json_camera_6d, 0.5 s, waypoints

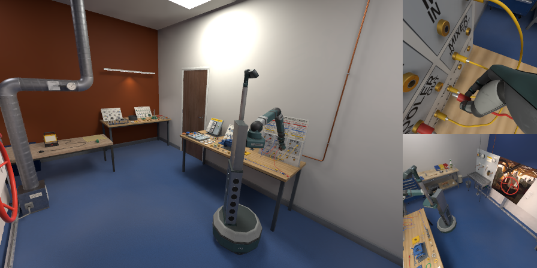R 1004 191 2144, -10 48 87, 49 78 -38, 2, tips 15 36 124, 16 60 125, 7 45 63. Base. Camera 1711, 5 -96 -28
{"arm": {"position": [1.004, 0.191, 2.144], "rotation": [0.867, -0.390, 0.310, 0.489, 0.785, -0.381], "gripper": 0.002, "thumb": [0.015, 0.036, 0.124], "index": [0.016, 0.060, 0.125], "middle": [0.007, 0.045, 0.063]}, "base": [0.000, 0.000, 0.000]}

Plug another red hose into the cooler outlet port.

{"arm": {"position": [1.013, 0.195, 2.154], "rotation": [0.865, -0.395, 0.309, 0.493, 0.783, -0.379], "gripper": 0.000, "thumb": [0.016, 0.044, 0.122], "index": [0.017, 0.051, 0.123], "middle": [0.007, 0.045, 0.062]}, "base": [0.000, 0.000, 0.000]}
